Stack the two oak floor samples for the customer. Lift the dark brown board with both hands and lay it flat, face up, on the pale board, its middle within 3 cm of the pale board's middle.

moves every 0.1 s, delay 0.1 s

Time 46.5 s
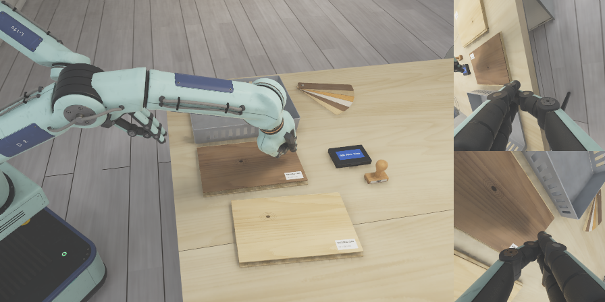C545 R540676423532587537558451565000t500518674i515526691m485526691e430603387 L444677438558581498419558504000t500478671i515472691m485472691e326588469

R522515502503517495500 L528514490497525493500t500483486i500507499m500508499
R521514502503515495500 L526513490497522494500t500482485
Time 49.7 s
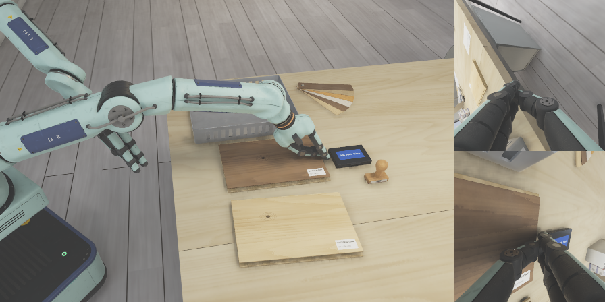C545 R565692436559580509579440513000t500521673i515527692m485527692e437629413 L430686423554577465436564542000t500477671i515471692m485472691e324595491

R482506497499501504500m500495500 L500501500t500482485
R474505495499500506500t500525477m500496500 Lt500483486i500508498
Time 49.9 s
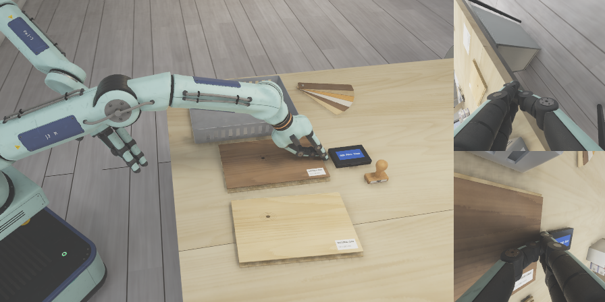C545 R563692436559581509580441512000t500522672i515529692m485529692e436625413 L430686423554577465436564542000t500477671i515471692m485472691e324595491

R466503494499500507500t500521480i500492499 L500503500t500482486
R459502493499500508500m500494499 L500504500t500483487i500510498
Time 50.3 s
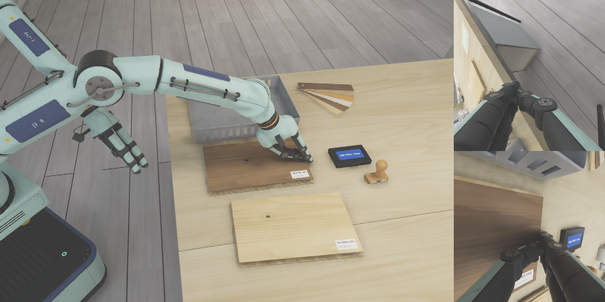C545 R549692433552585508584447513000t500522672i515530692m485529692e430609413 L430687423554577465436564542000t500476671i515472691m485470692e325596491

R455501491499500510500t500519483m500491499 L501507500t500484488m500511497
R456501492499500510500t500520482m500492499 L500506500t500484487i500513499m500512498
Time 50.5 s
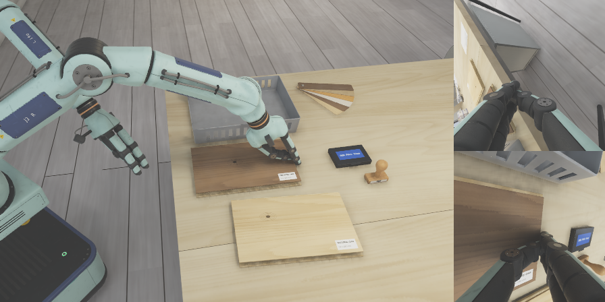C545 R540691432547588507587452514000t500522672i515529692m485528692e426602412 L430689424554577465436564542000t500475671i515471691m485471691e325596491

R457500492498500509500t500519483m500491499 L500505500t500486487m500514498
R459500493498500509500t500520483 L501505500t500486487i500513499m500515498
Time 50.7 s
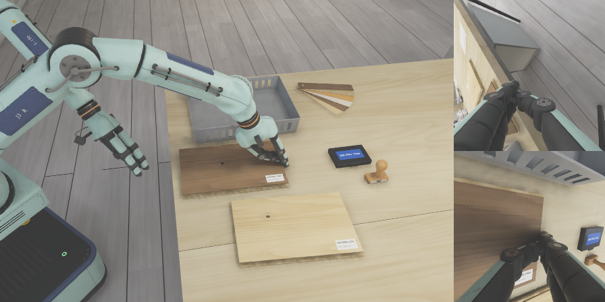C545 R531691430542590507589457514000t500522672i515529692m485528691e422595410 L430690423554577465436564542000t500474671i515470691m485471690e326597491

R465500494499500508500t500519484 L501503500t500483484i500513499m500511499
R475501495499500506500t500520484i500493498 Lt500487488i500512499m500513498
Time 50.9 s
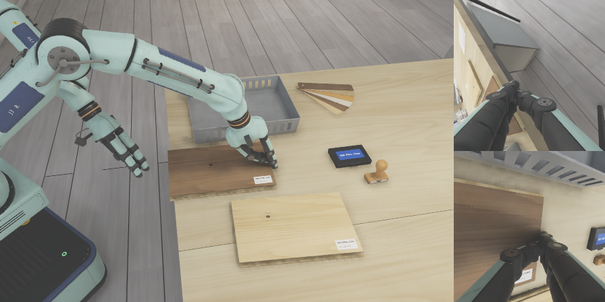C545 R523691428538592506591462514000t500521672i515529692m485528691e418590409 L430691423554577465436564542000t500475671i515470691m485472691e326597490

R489501488t500519484i500493498 L501502501t500484486i500511499m500512499
R502502475t500520483 L504504501t500484487i500508499
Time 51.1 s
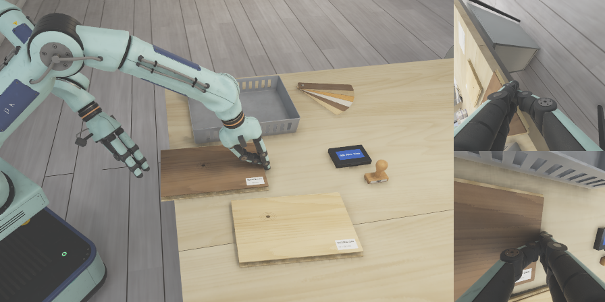C545 R519691427535593506592464515000t500521673i515529692m485527691e416587408 L430691423554577465436564542000t500476671i515470692m485472691e326597490

R507502473 L505505501t500486489m500511499
R504502485t500520482 Lt500485488i500508499m500511499
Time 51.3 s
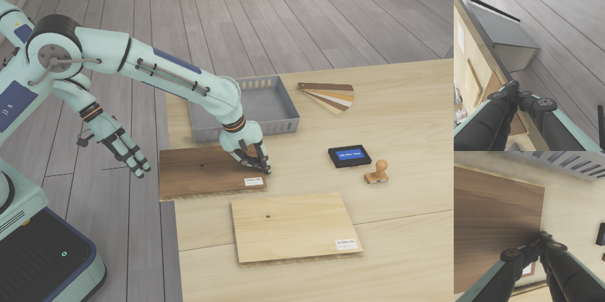C545 R520691421535594505592465515000t500521673i515529692m485527691e417587406 L431692424554577465436564542000t500476671i515470692m485472691e327598490

Rt500520483 Lt500484487i500510498
Rt500521482 Lt500486488i500511498
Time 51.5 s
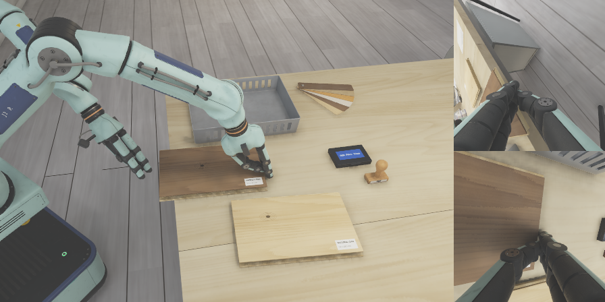C545 R521691420535594506592465515000t500521673i515529692m485527691e417587404 L432693424554577465436564542000t500476671i515471691m485471691e327599490

Rt500520483 Lt500484486i500512498m500510499
R500502499500501501500t500521481 L501500501i500511499
R499502499500502501500t500520482 L506501506500501500500t500486489m500510499
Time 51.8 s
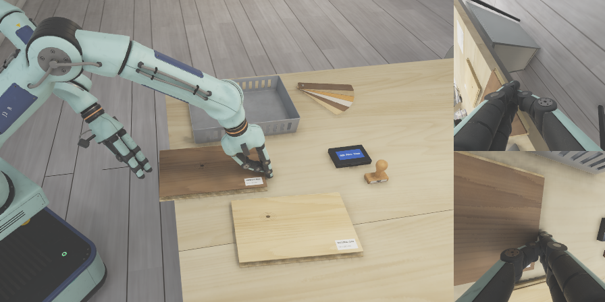C545 R521691420535594506593465514000t500522673i515529692m485527691e417588404 L432693424554577465436564542000t500476671i515472691m485470692e327599490

R498503499499503501500t500521481 L511503510500503500500t500485488m500510499
R496503499t500520483 L512503508t500484488
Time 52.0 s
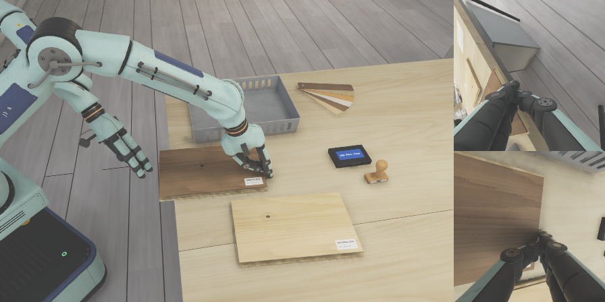C545 R521691419534594505593465513000t500522672i515529692m485527691e417588404 L433693425554577465436564543000t500476671i515471691m485470692e328600491

R493503499t500521482m500492499 L511501504t500481485
R491503498t500520484 L510499500t500486489i500512499m500509498
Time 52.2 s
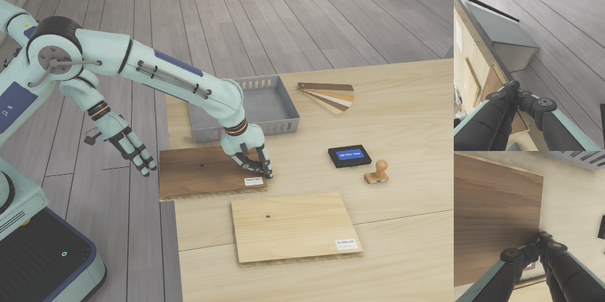C545 R520691419535594504593465512000t500522672i515529692m485527691e417587405 L435694427553577464437564544000t500476671i515471691m485470692e329604494

R490503499t500521483 L509500501t500484488i500512499m500510498
R489503499t500519485i500492498 L511501503t500486489i500511499m500513497
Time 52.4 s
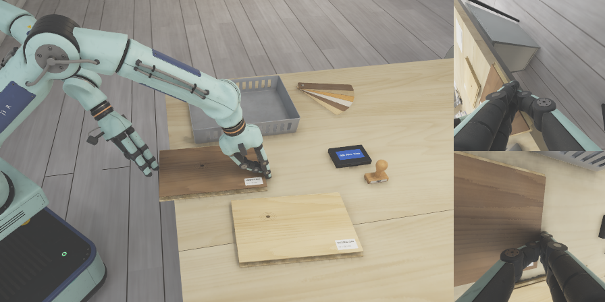C545 R519691419535594504593465512000t500522672i515530692m485529692e416586404 L437693426552577463437564544000t500475672i515470692m485472691e330606494

R488504499t500519484i500488498m500488499 L511501503t500485487i500508499m500514497
R489504500500497502500t500518486i500485497m500484498 L509501503500498500500t500484486m500513498
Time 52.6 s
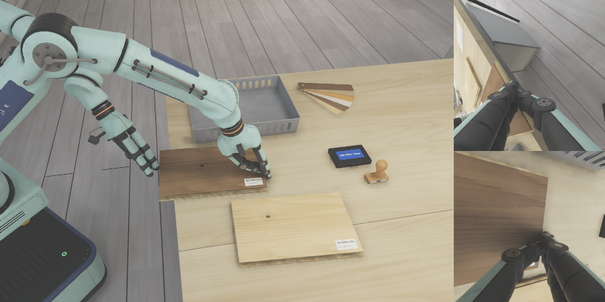C545 R518691418535593504593464512000t500524672i515533692m485532692e415585404 L438693426552577463437564544000t500476672i515470692m485476690e330606494

R491504499500493502500t500518486i500482496m500476497 L507501503500496500500t500481483i500508499m500513499e502500496
R492504498500488501500t500516488i500479495m500472496 L505502502500494500500t500482484i500510499m500514499e500493491
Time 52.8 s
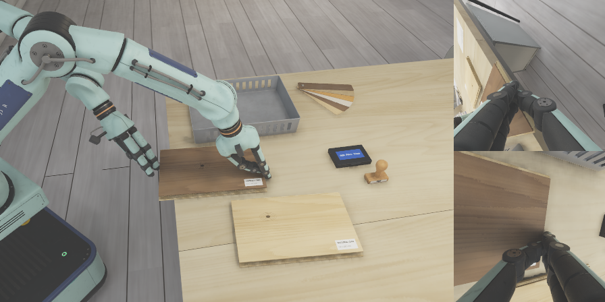C545 R517691418536593504592464513000t500526670i515536692m485535692e415585403 L438693426552577463437564544000t500476672i515470692m485477689e331607494

R493503497500484501500t500515488i500473493m500468496 L503502501500492499500t500483486i500511499m500515499e499487485
R493503497501481501500t500513490i500467492m500465495 L502502500501491499500t500483485m500517498
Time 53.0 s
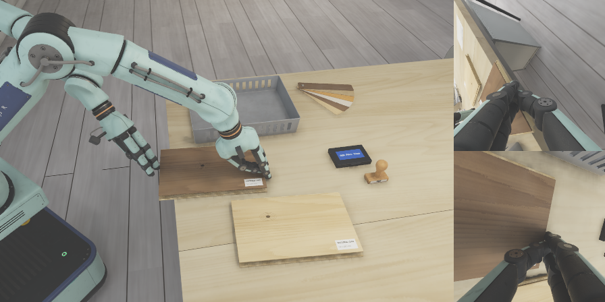C545 R517691417535593507591464520000t500528670i515538691m485536692e415584401 L438693427553577464436564542000t500477672i515471691m485477690e330605493

R493503498501480501500i500462493m500463493 L501501500501491500500t500484486i500508499m500514498
R493502498501480501500i500456491m500467493 L501500500500491500500t500482484i500507499m500520496
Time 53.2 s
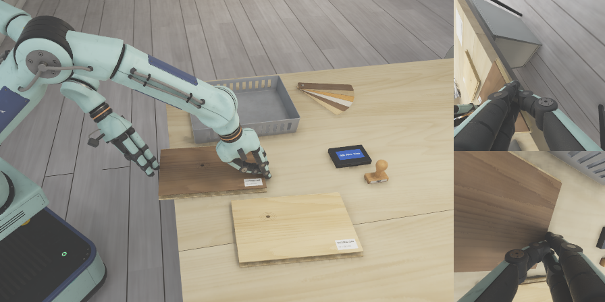C545 R517691416535593511588463531000t500527671i515540690m485534692e416585397 L437693426556576468434564538000t500478673i515472692m485477691e330601489

R493502498500479501500t500513489i500456492m500484498 L501500500500491500500t500480483m500512498
R493503499501478501500t500517486i500453491m500493500 L501501500500491500500i500507499m500506499
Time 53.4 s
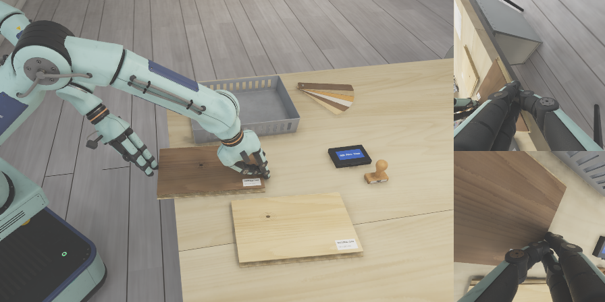C545 R518691416534593516583463542000t500526671i515538690m485530692e416585392 L437693426557577471431564534000t500479672i515473691m485478691e329597484

R494504499501478502500t500512490i500450489m500493500 L501501500500492500500t500479482i500508499
R494504500501477502500t500513489i500449488m500492500 L501501500501492500500t500478482m500508499
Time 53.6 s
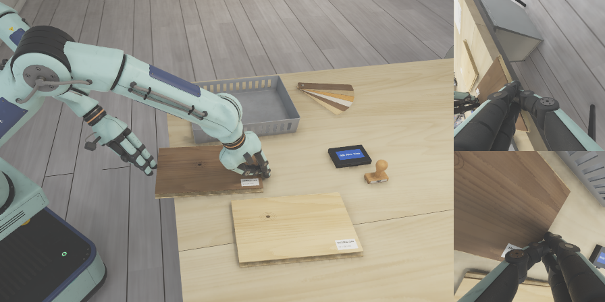C545 R518691415532593520576462553000t500528670i515538691m485533692e417586389 L436693426559577475429564530000t500479672i515473691m485478691e328593479

R493505501500477501500t500511490i500449488m500493500 L501501500501491500500t500480484
R493505501500477501500t500516487m500491499 L502501500500491500500t500479483m500511499
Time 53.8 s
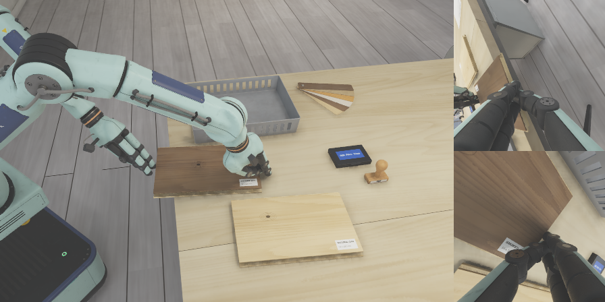C545 R519691414529592525568462562000t500527671i515535691m485535692e419588386 L435693426560577478428564526000t500479672i515473691m485478691e327590473

R493505502500477502500t500514489 L503501499500492500500t500476479m500513498
R493506502501476502500t500511492i500451487m500490499 L503501500500492500500t500480483m500513497
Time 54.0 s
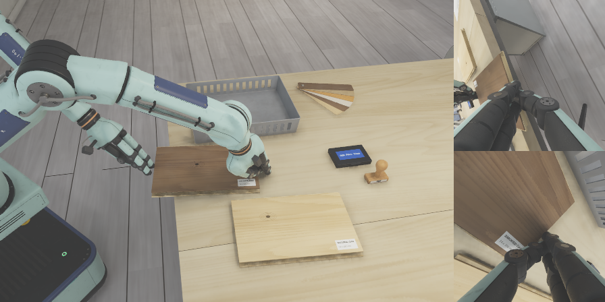C545 R519690414526592529559461571000t500527671i515534691m485535692e420590383 L434693426561577482426564521000t500479672i515474691m485479691e325587466

R493506503501476502500t500514490m500488498 L503501499500492499500t500478481m500514497
R493506503501476502500m500488498 L503502499500492500500m500515497
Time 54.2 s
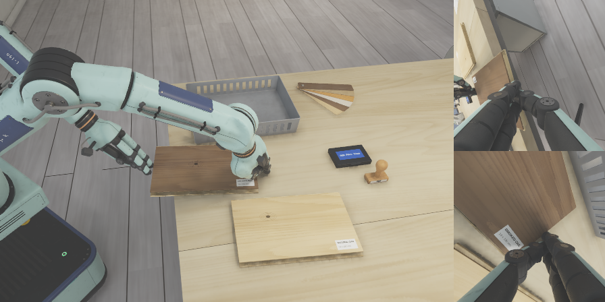C545 R519691414522592533548461578000t500527671i515533691m485533692e423593381 L433693426562577486425564517000t500479672i515474691m485480691e324585459

R494506504500476502500t500511491m500488498 L503502499500493500500t500480484m500511498
R493506505500476502500t500513489i500453487 L503502499500493500500t500479482m500505500
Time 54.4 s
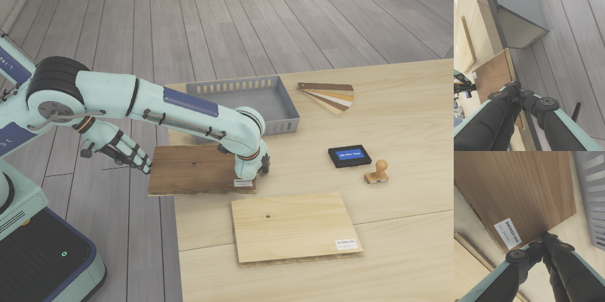C545 R520691414518592536537460584000t500527671i515532691m485532691e425596379 L433693425563577489424564512000t500479672i515474691m485480690e323583452

R492506505500476502500t500516486m500488499 L503502499500492500500t500478482i500507499m500503500
R492506505501477502500t500513489 L504502499500492500500i500509499m500502500
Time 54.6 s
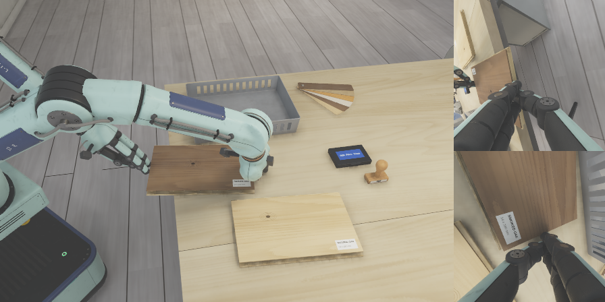C545 R520691414513592538524460588000t500527671i515531691m485531691e427600379 L432693425564577493424564508000t500479672i515476691m485480691e322582447

R492506505501478502500t500516486i500456488 L505501500500494499500t500477481i500511499m500504499
R492506506500482502500t500512489m500489499 L507501500501495499500t500478481i500512499
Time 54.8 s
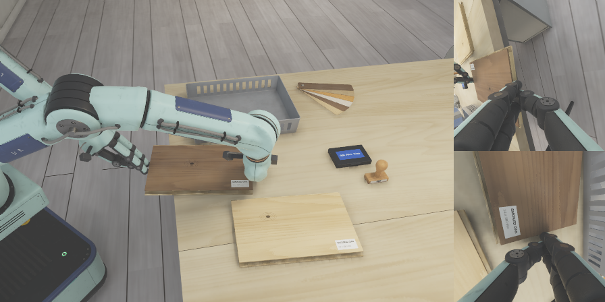C545 R521691414508591540512459591000t500526671i515529691m485531691e430604379 L431693425564577497423564503000t500479672i515477691m485479691e321582442

R492506505500487502500t500514487i500459489 L507501500t500477480i500509499
R494507504500491502500t500513488m500490500 L503501501500498500500t500478481i500510499
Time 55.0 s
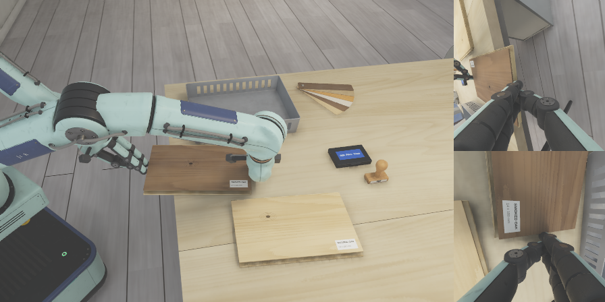C545 R521691415504591541503459591000t500525671i515528691m485530691e432608379 L430693425564577499423564501000t500479673i515478691m485478691e320582438

R498507503t500515487i500462490 L499501502t500479482i500506499
R503505503i500467492m500491500 L496501502t500477480i500503500
